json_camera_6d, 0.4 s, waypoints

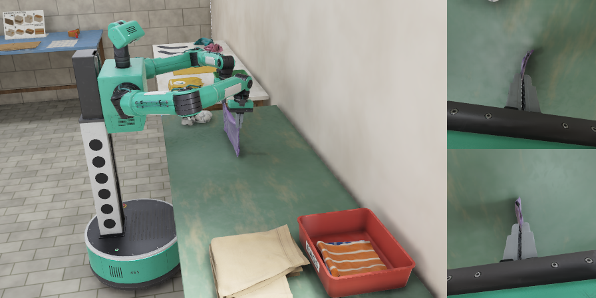R 71 -110 2002, -6 90 43, -98 3 -21, 2. L 1 -258 2303, -6 90 43, 98 -3 20, 2. Base. Camera 968, -3 -89 -45
{"right": {"position": [0.071, -0.110, 2.002], "rotation": [0.203, 0.429, -0.880, -0.977, 0.031, -0.210], "gripper": 0.002}, "left": {"position": [0.001, -0.258, 2.303], "rotation": [-0.196, -0.435, 0.879, 0.979, -0.033, 0.203], "gripper": 0.002}, "base": [0.000, 0.000, 0.000]}

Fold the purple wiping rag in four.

{"right": {"position": [0.018, -0.100, 2.000], "rotation": [0.181, 0.433, -0.883, -0.971, -0.065, -0.231], "gripper": 0.001}, "left": {"position": [-0.045, -0.249, 2.302], "rotation": [-0.177, -0.437, 0.882, 0.972, 0.064, 0.227], "gripper": 0.001}, "base": [0.000, 0.000, 0.000]}
